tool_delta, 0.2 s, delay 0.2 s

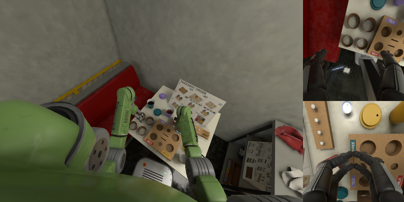R 227 815 299, 9 99 -5, -57 1 -82, 0, tips 18 -8 146, 18 5 146, -18 7 146, -18 -7 146. L -136 672 338, 0 100 0, 95 0 -33, 126, tips 18 74 147, 18 -74 147, -18 -74 147, -18 74 147. Base. Camera 929, 0 82 58, 100 0 0

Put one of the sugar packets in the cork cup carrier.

R436579501499503502500t500511495i500482491m500483491r500518491 L500500500500500500500 B500500500
